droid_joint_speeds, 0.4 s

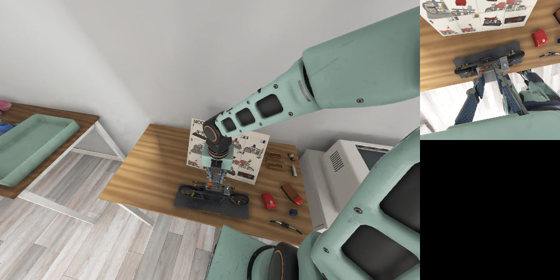R joints 0 15 52 133 -18 39 52, 253 246 258, 0 0 -100, 23 -97 0, 29. Torso joints 451. Base. Camera -8 165 804, 60 25 -76, 38 -92 0

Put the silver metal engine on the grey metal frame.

[-0.02, 0.10, 0.01, 0.02, -0.15, -0.06, 0.15, 0.88, -0.001, 0.000, 0.000, 0.000]
